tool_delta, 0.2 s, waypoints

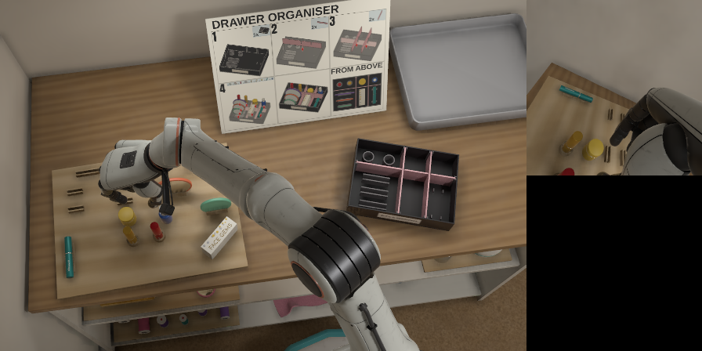R -283 1270 513, 2 100 -1, -99 2 13, 27, tips 21 32 177, 22 99 178, 9 62 105, -14 57 93, -30 55 84. Base. Camera 1391, 0 91 41, 100 1 0

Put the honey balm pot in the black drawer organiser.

R509539513498498500499t500501500i499500500m500501500r500500501l500500500 B500500500
